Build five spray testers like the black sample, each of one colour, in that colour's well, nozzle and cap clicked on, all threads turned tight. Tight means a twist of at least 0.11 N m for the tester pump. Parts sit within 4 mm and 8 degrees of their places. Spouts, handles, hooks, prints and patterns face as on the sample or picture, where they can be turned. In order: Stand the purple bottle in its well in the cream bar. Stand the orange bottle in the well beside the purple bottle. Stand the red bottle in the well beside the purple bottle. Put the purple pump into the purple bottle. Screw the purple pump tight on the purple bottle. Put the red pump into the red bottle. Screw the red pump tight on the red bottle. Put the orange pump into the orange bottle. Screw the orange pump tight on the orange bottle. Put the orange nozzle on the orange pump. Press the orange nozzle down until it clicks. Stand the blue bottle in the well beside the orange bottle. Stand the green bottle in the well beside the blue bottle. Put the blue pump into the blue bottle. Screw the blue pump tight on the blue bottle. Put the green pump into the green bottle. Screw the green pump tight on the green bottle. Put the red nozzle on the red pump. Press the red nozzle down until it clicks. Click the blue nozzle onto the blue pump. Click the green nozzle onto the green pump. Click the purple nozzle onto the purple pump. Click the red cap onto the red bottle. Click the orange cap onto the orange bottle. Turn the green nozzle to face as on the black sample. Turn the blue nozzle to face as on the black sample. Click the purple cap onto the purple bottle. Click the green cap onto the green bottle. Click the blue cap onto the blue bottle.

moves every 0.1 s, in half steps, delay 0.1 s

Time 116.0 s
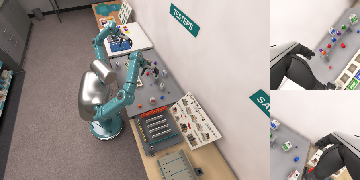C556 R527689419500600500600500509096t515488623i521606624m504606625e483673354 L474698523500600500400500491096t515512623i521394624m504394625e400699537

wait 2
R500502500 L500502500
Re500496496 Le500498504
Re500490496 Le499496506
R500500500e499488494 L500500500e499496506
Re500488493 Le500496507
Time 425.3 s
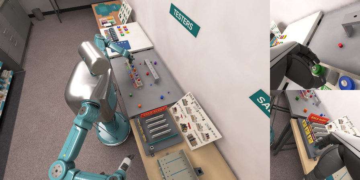C556 R483731264500600500554500584096t515488623i521606624m504606625e405688257 L485753523500600500474500403036t515479625i524428626m507428625e412680519

Le481548486
Le483546485
Le488530490
hold
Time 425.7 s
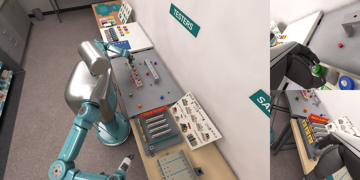C556 R483731264500600500554500584096t515488623i521606624m504606625e405688257 L485753524500600500474500403036t515479625i524428626m507428625e409689516

hold
hold
L500500500500502500500t500495500i500506500m500505500
L500500500500506500500t500494500e497492501
L500500500500506500500i500506500m500505500e498484503
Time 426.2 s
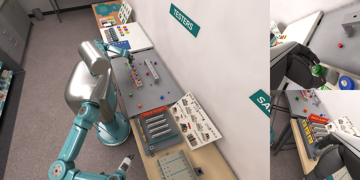C556 R483731264500600500554500584096t515488623i521606624m504606625e405688257 L485753523500600500474500404034t515478625i524429626m507429625e408690516

L500500500500506500500t500495500i500506500m500505500e498484503
L500500500500508500500t500495500i500506500m500505500e496492500
L500500500500514500500t500498500i500504500m500505500e486496496
L500500500500536500500t500497499i500503499m500501499
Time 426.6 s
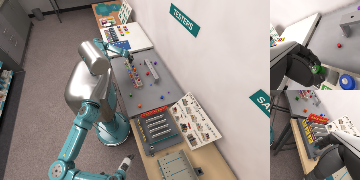C556 R483731264500600500554500584096t515488623i521606624m504606625e405688257 L485753524500600500469500405022t515473625i524436626m507435626e407688516

L501502498498560499500t501490497i499506498m499504498
L499502497497582501500t502483495i499508497m499506497e446474478
Re500500500 L498502499499596502500t502481494i498509497m499507497e452460482
L499500502501590498500t502482495i498510497m500508497
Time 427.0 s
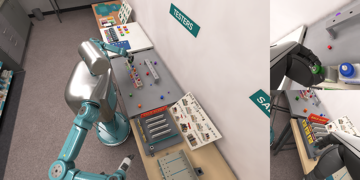C556 R483731264500600500554500584096t515488623i521606624m504606625e405688257 L485753523499600499434499425020t515472624i524437626m506436625e399684513

L499500502499574497500
L500500500498566499500e530424516
L501500498498560499500
L503500499500550500500
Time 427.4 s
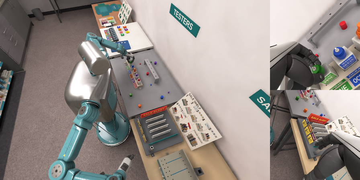C556 R483731264500600500554500584096t515488623i521606624m504606625e405688257 L485753523499600500403499474019t515471624i524437626m506437625e398670513

L502500501500540500500
L502500501500536500500
L500500500500536500500
L498500499500536500500
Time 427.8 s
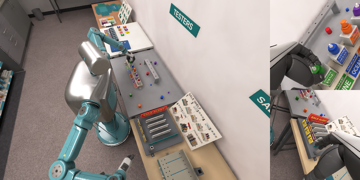C556 R483731264500600500554500584096t515488623i521606624m504606625e405688257 L485753524499600500400499506019t515471624i524437626m506437625e405663516

L498500499500540500500
L500502500500564500500
L501500498500594500500
L501500498500612500500
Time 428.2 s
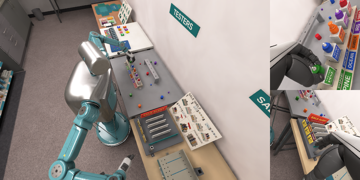C556 R483731264500600500554500584096t515488623i521606624m504606625e405688257 L485753524499600500408499539019t515471624i524437626m506437625e404673516

L500500500500614500500
L500500500500614500500
L500502500500614500500
L500502500501614503500
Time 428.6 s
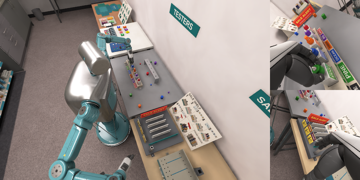C556 R483731264500600500554500584096t515488623i521606624m504606625e405688257 L485753523500600500465500594019t515471624i524437626m506437625e421677521

L500502500501612503500
L500502500502600501500
L498502499502582501500
L498502499502550501500
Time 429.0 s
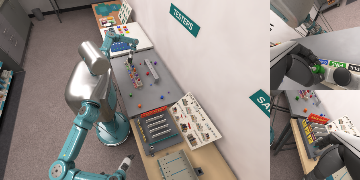C556 R483731264500600500554500584096t515488623i521606624m504606625e405688257 L485753523500600499543500591019t515471624i524437626m506437625e440676522

L500502500502520501500
hold
L500500500
Lt501486496i499508497m500506498
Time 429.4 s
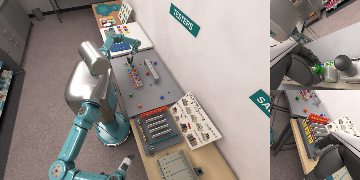C556 R483731264500600500554500584096t515488623i521606624m504606625e405688257 L485753523500600500562500579019t515471624i524437626m506437625e444676522

L500500500500498500500t500495499i500503499m500502499
L500500500500494500500t500501500i500499500m500499500
L500500500500492500500t500501500m500499500
L500500500500488500500t500501500i499498500m500498500
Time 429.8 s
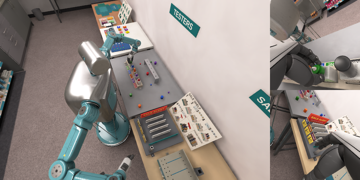C556 R483731264500600500554500584096t515488623i521606624m504606625e405688257 L485753523500600500560500580022t515473625i524436626m507435625e443676522

L500500500500474500500t500502500i500498500m500498500
L499500502500454500500t500505500i500494500m500495500
L499500502500424500500t500506500i500492500m500494500
L500500500500398500500t500504500i500494500e425506500
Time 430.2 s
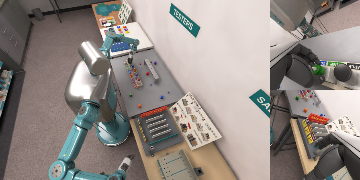C556 R483731264500600500554500584096t515488623i521606624m504606625e405688257 L485753523500600500537500593029t515476625i524432626m507432625e441676522

L498500499500386500500
L498500499500382500500e390508490
L500500500500382500500
L500500500501382498500i500501500
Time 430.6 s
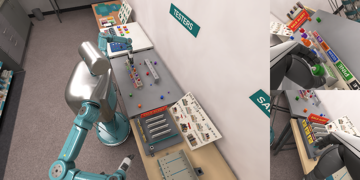C556 R483731264500600500554500584096t515488623i521606624m504606625e405688257 L485753524499600500456499590036t514478624i524428626m507428625e422677522

L500498500501388498500t501500500
L500498500501396498500e437462477
L500500500501418498500
L500498500499446497500
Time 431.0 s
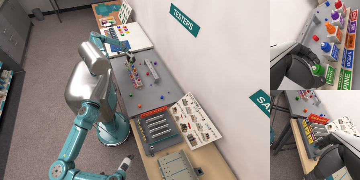C556 R483731264500600500554500584096t515488623i521606624m504606625e405688257 L485753524499600500405499531036t515479624i524428626m507428625e405672517

L501500498499466497500
L500500500500474500500
L500500500502474501500
L500500500500474500500e528456504
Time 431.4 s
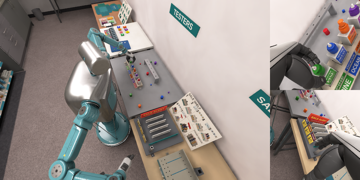C556 R483731264500600500554500584096t515488623i521606624m504606625e405688257 L485753524499600500400499506036t515479624i524429626m507428625e405663516

L500500496498476499500e512476500
L499500497498476499500
L500500500500474500500
L500500500500464500500e459546491
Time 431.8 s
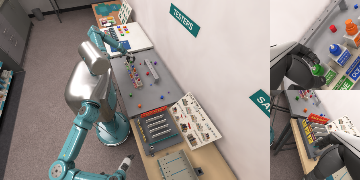C556 R483731264500600500554500584096t515488623i521606624m504606625e405688257 L485753523500600500401500488036t515479624i524429626m507428625e407658516

L499500502500444500500e464556489
L501500503500428500500
L503498502502416501500
L502500501502402501500
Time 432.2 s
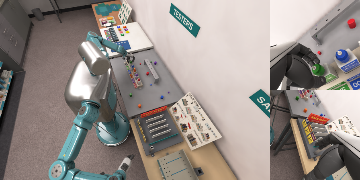C556 R483731264500600500554500584096t515488623i521606624m504606625e405688257 L485753523499600499415499447036t515479624i524429626m507428625e399670514

L500500500503396499500
L499498502503410499500
L499498502502438501500e552516519
L499500502499470502500
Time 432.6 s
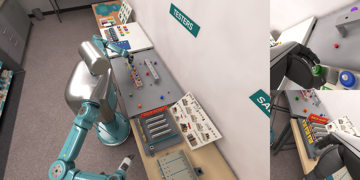C556 R483731264500600500554500584096t515488623i521606624m504606625e405688257 L485753524500600500466500406036t515479624i524429626m507428625e408680517

hold
L498502499500498500500
hold
hold
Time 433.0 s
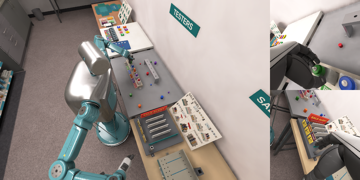C556 R483731264500600500554500584096t515488623i521606624m504606625e405688257 L485753524500600500474500403036t515479624i524429626m507428625e411682518

L500500500499504502500t500495500i500506500m500504500
L500500500499506502500m500505500
L500500500500506500500t500495500i500507500m500505500
L500500500500506500500t500495500i500507500m500505500
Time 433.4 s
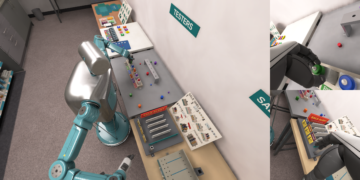C556 R483731264500600500554500584096t515488623i521606624m504606625e405688257 L485753524499600500472500404027t515475624i524434626m507432625e411681518

L500500500500508500500t500496500i500507500m500505500
L500500500500512500500t500501500i499501499m500505500
L500500500500536500500m500505500
L500502500500564500500t500494498i499506498m500501499
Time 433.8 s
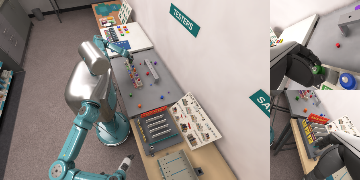C556 R483731264500600500554500584096t515488623i521606624m504606625e405688257 L485753524499600500463500407023t515475625i524437626m507437626e409681518

L498502499498588499500t500486496i499509498m500502498e438470475
L498502499498600499500t501480494i499512497m499505497
L499500502500584500500t501481495m499507497
L500500500500558500500
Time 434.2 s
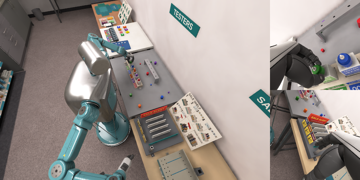C556 R483731264500600500554500584096t515488623i521606624m504606625e405688257 L485753523499600500415499447020t515472624i525438626m506437625e399674514

L500500500498544499500
L500500500498542499500e528450508
L500500500500542500500
L500498500500536500500
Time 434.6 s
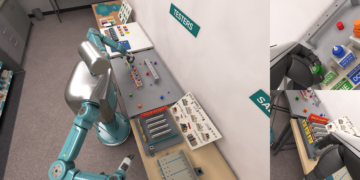C556 R483731264500600500554500584096t515488623i521606624m504606625e405688257 L485753524499600500402499478019t515471624i525438626m506437625e403663515

L500500500500524500500
L501500503500516500500
L498498503501514498500
L498502499500516500500e580452496
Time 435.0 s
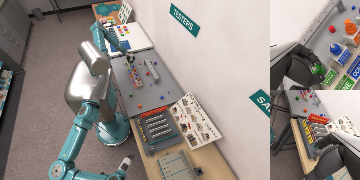C556 R483731264500600500554500584096t515488623i521606624m504606625e405688257 L485753524500600500400500496019t515471624i525438626m506437625e417649517

L499502497499516502500
L499504497499516502500
L498502499500514500500
L497500501500514500500
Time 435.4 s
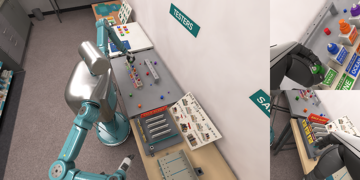C556 R483731264500600500554500584096t515488623i521606624m504606625e405688257 L485753524500600500400500508019t515471624i525438626m506437625e430642516

L499500502500516500500
L500500500500516500500
L500500500500516500500
L499500502500514500500
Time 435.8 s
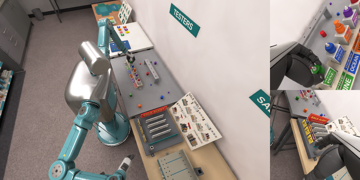C556 R483731264500600500554500584096t515488623i521606624m504606625e405688257 L485753524500600500402500519019t515471624i525438626m506437625e435641516

L500500500500514500500
L500500500500530500500
L503500499500568500500
L501500498500598500500
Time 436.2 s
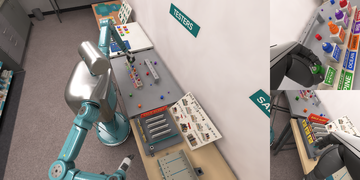C556 R483731264500600500554500584096t515488623i521606624m504606625e405688257 L485753524500600500408500538019t515471624i525438626m506437625e440641516

L498502499499610502500
L497502501499614502500
L497502501500614500500
L497500501500612500500
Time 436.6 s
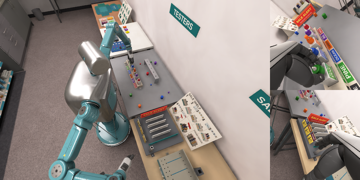C556 R483731264500600500554500584096t515488623i521606624m504606625e405688257 L485753524500600500464500593019t515471624i525438626m506437625e451648517

L500500500500612500500
L500500500502606501500
L500500500500592500500
L500500500500568500500
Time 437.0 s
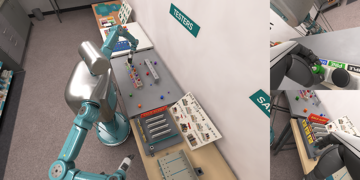C556 R483731264500600500554500584096t515488623i521606624m504606625e405688257 L485753524500600500542500591019t515471624i525438626m506437625e459655516

L500500500500536500500
hold
hold
L500500500500496500500t502485496i498510497m500506498
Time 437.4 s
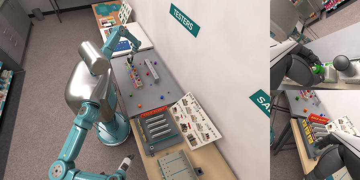C556 R483731264500600500554500584096t515488623i521606624m504606625e405688257 L485754524500600500562500578019t515471624i525438626m506437625e463655515

L500500500500494500500t501494499i499504499m500502499
L500500500500492500500t500501500i500499500m500499500
L500500500500486500500t500501500i500499500
L500500500500470500500t500501500i500498500m500498500
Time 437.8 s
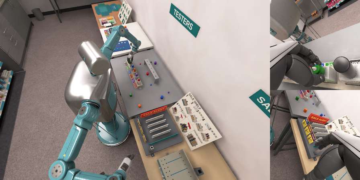C556 R483731264500600500554500584096t515488623i521606624m504606625e405688257 L485753524499600500558500581022t515473624i525437626m506436625e463655515

L500502500500448500500t500502500i500498500m500498500e480496506
L500500500501418498500t500504500i500495500m500496500
L500500500500396500500t501507499i499492499m500494500
L501500498498386499500t501504500
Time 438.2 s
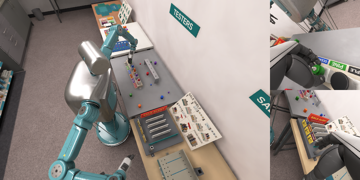C556 R483731264500600500554500584096t515488623i521606624m504606625e405688257 L485753524500600500515500599028t514476624i525433626m506433625e458654517

L503500499500382500500t500501500i499496500
L502500501500382500500i500499500m500498500
L499500502500384500500t500499500
L499500502501388498500e449462491
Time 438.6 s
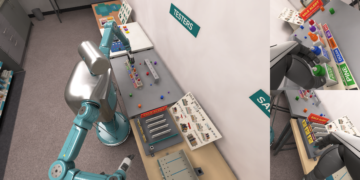C556 R483731264500600500554500584096t515488623i521606624m504606625e405688257 L486754523500600500434500575036t515479624i524428625m506428625e447647517

L498498503501396498500
L496500502500424500500
L498500499499460502500
L500502500500482500500
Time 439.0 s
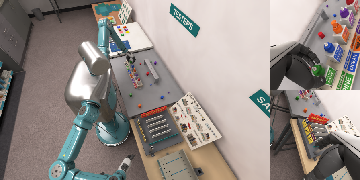C556 R483731264500600500554500584096t515488623i521606624m504606625e405688257 L485753523500600500402500520036t515478624i524428625m506428625e435642516

L502500501500488500500
L502500501500488500500
L502498501500488500500
L500500500500486500500
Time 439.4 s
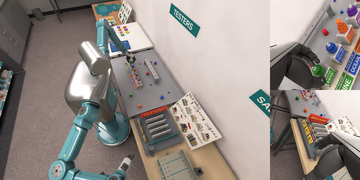C556 R483731264500600500554500584096t515488623i521606624m504606625e405688257 L485754524500600500400500510036t515478624i524428625m506428625e431643516

L500500500501486498500
L499500502501488498500
L500500500500488500500
L500498500500488500500
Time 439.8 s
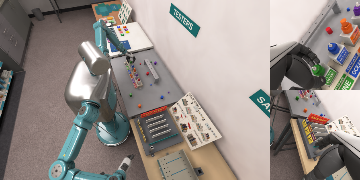C556 R483731264500600500554500584096t515488623i521606624m504606625e405688257 L485754524501600500400501500036t515478624i524428625m506428625e424645517

L499496502502486501500
L500500500500486500500e424562497
L502502497498488499500e444556495
L502500497500488500500
